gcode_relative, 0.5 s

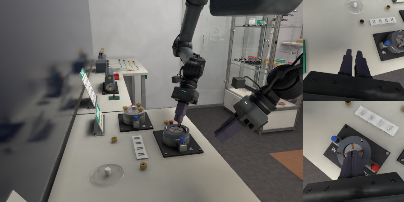R 299 -5 945, 47 27 -84, 50 -87 0, 4. L 331 262 1006, 55 -38 -74, -57 -82 0, 13. Base. Camera 742 681 1299, -41 -85 -33, -90 43 -1

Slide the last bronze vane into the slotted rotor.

T1 G91 G1 X-2.0 Y1.0 Z-16.4 A-0.8 B-0.5 C0.0 S0.4
